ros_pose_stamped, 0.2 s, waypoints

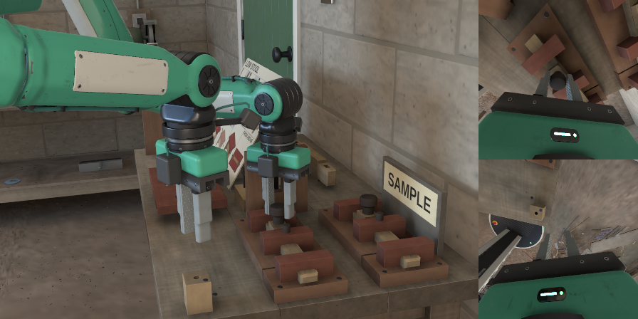R 487 -195 167, 0 1 -100, 74 -67 0, 28. L 566 91 81, 1 0 -100, 91 -42 0, 32. Base. Camera 698 -900 495, -19 93 -30, 98 19 -4
right_pose: {position: {x: 0.4869, y: -0.1953, z: 0.1671}, orientation: {x: -0.915, y: -0.404, z: -0.003, w: 0.002}}
right_gripper: {position: 0.0276}
left_pose: {position: {x: 0.5661, y: 0.0913, z: 0.0809}, orientation: {x: -0.842, y: -0.540, z: -0.004, w: 0.000}}
left_gripper: {position: 0.0321}
base: {forward: 0.0000, left: 0.0000, turn_left: 0.000}

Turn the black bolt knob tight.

right_pose: {position: {x: 0.4866, y: -0.1956, z: 0.1669}, orientation: {x: -0.915, y: -0.404, z: -0.003, w: 0.002}}
left_pose: {position: {x: 0.5655, y: 0.0905, z: 0.0808}, orientation: {x: -0.954, y: -0.298, z: -0.002, w: 0.000}}
left_gripper: {position: 0.0010}
